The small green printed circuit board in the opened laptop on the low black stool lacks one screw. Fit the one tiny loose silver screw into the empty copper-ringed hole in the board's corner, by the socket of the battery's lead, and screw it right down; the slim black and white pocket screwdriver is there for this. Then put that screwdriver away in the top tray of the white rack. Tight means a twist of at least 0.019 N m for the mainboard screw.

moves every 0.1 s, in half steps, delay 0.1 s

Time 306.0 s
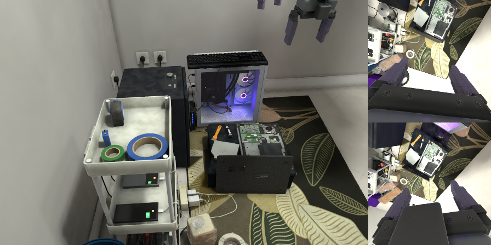C537 R581581546499600492579505561094e669533571 L585582455496599512598502518094e675534462

hold
B503502497
B510507489
B521514479
B531520469
B540526460
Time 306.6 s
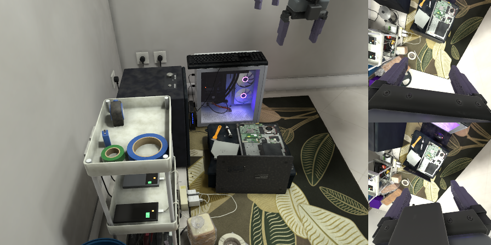C537 R577582547499600493582505558094e667533568 L577582456496599512599502513094e669534460

B546529453
B551532448
B553533445
B554533445
B552532447
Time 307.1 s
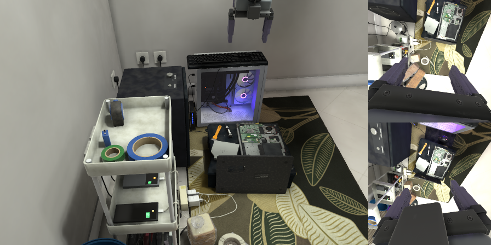C537 R554581552497600493592505539094e646533554 L535582464499599513600502492094e625534448

B548530451
B542527458
B534522466
B524516475
B514509484
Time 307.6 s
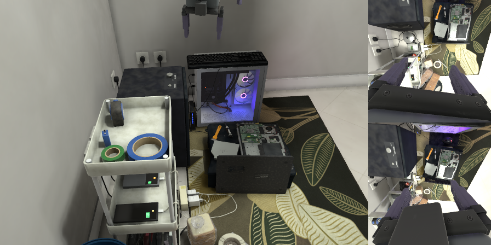C537 R539581559496600493597506525094e631533547 L507582475501599513597502477094e593534445

hold
hold
hold
hold
hold
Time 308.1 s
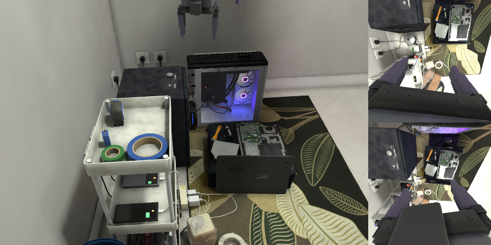C537 R539581560496600493597505524094e630533547 L507582476501599513597502476094e592534446

hold
hold
hold
hold
R496524486501504513460 L496500471495510509500
R493552475504510527460 L491500438489522518500
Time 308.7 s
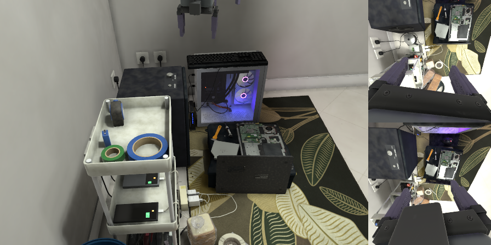C537 R539582560495600494597507524094e632534547 L506582475500599513597503475094e593534444

R497578460502514539460 L493500404483530525500
R497594455500514542460 L488498389479536532500
R510602469489512523463 L486496383476540535500
R526602486475508498500 L482496380475542536500
R536584501467500476500e449492471 L480494379472540535500
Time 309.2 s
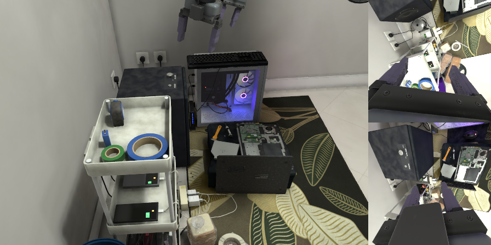C537 R539605551470595491594531511037e642534538 L503581448474597499580520444094e606534429

R541562512465494463500e424494511 L483494382469538534500
R536542521470492463500e420494528 L483494382466538531500
R531530514474492468500e428490531 L484494380463536530500
R523522507480494476500 L485492377461534529500
R515514504486496484500 L488492378460532527500
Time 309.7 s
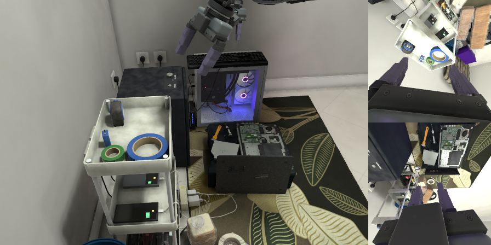C537 R549619554499593464599505511036e623531543 L498579415444581485547517413094e619528412

R509508505493498490500 L488492378457530526500
L488490378454528525500
L487490381452524524500
L488490382450522525500e500466443
L494490395447524524500
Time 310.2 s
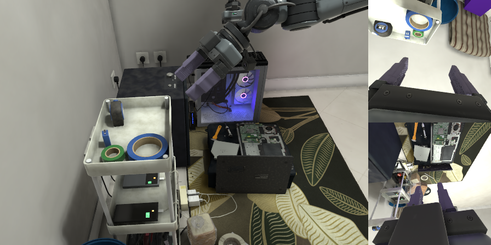C537 R550621554505591459599500512036e620531545 L494577382421556474521484404094e623518392

L501492411445524523500
L512498450445526523500
L522502494446530522500
L535506543450534521500
L547508578452538520500
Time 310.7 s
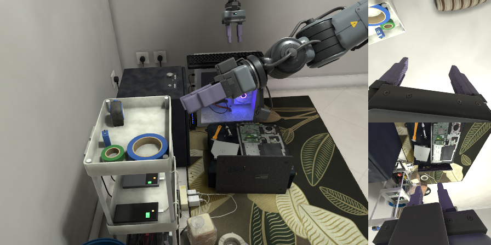C537 R550621554505591460599500512036e620531545 L495576367407526475506444417094e623515387

L552512599454538519500
L554514607454534519500
L554512612455532523500
L555512611454532525460
L555512611455530527460
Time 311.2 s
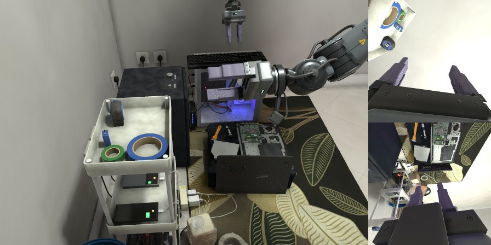C537 R550621554505591460599500512036e620531545 L510579393400502502497414449094e627515390

L555512611454528530460
L557514610456526533500
L557512610457524535500
L557512610458520539460
L558512608459518541471
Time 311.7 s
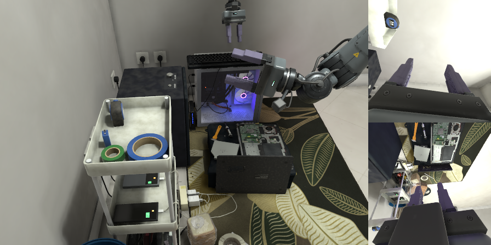C537 R550621555505591460599500512036e620531545 L528582426408478533520402493058e623523402

L555512605463516539500
L551512596467516539500
L544510581472514535500
L537508567476510529500
L526506547483506521500
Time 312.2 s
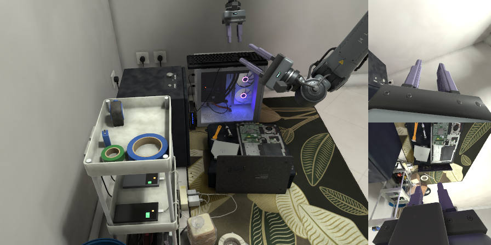C537 R550621555505591460599500512036e620531545 L542585451425462555554418517037e617530417

L518506534489506514500
L510504517494504507500
hold
hold
hold
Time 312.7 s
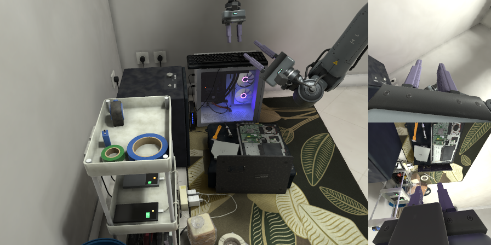C537 R550621555505591460599500512036e620531545 L546586458431460560562424521037e616531420

hold
R500502500 L498502501
R500510500e502510499 L500508500e500510500
R500520500e502522499 L500518500e501520497
R501528502e502532499 L500530500e503530497
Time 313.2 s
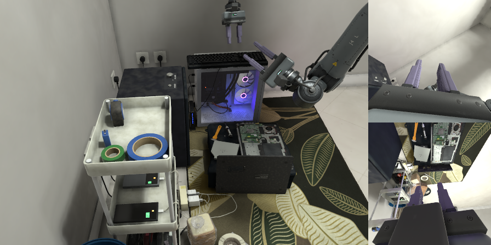C537 R550623555505591460599500512036e620532545 L545588458431460560562424521037e615532420

R500536500e502538499 L500538500e500538500
R500546500e499542503 L500546500e498544505
R500554500e498542505 L500554500e492546512
R500548500e499542503 L500548500e495544509
R500542500e501542502 L500544500e497542503
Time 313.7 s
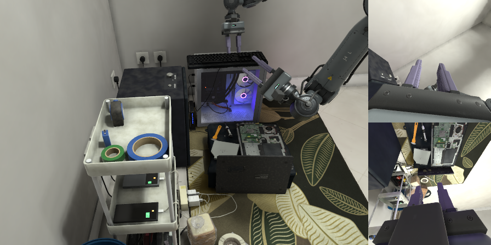C537 R550635555505591460599500512036e620542546 L546600457431460560562424521037e615543421

R500542500e500542500 L500542500e500542500
R500544500e500542500 L500542500e500542500
R500538500e501542497 L500540500e503540497
R500540500e502542499 L500540500e501540497
R500542500e500542500 L500542500e498542501
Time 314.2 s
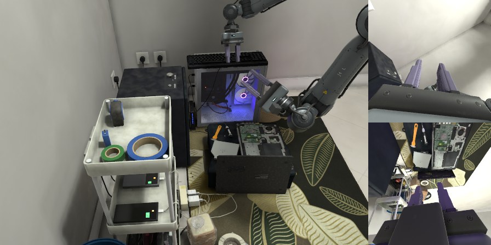C537 R550646555505591460599500512036e620553546 L546612457431460560562424521037e615555422

R500544500e500542500 L500544500e499542503
R500540500e502542499 L498540501e501540497
R499538498e502540499 L500540500e501540497
R500540500e500540500 L502540499e500540500
R500542500e500540500 L500540500e500540500
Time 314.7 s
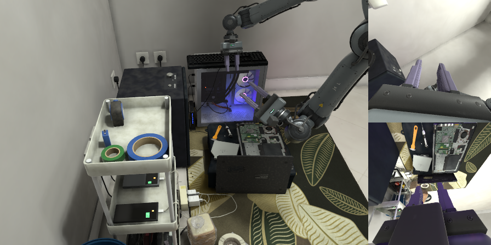C537 R550658554505591460599500512036e620565546 L546623457431460560562424521037e615566422

R500540500e500540500 L498540501e500540500
R500540500e500540500 L500540500e500540500
R500540500e502540499 L500540500e500540500
R500540500e502542499 L500540500e500540500
R500538500e502542499 L500540500e501540497
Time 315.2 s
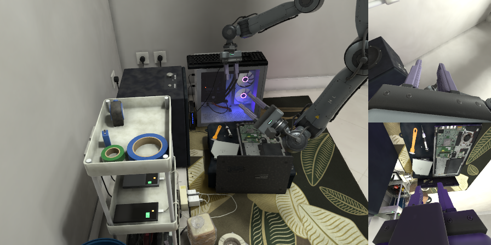C537 R550669555505591460599500512036e620576546 L546634457431460560562424521037e615577422

R500536500e501542497 L500536500e504540494
R500532500e504542494 L500530500e508538488
R500522500e504532494 L500522500e508528488
R500510500e501516497 L502512499e504512494
Le500502500
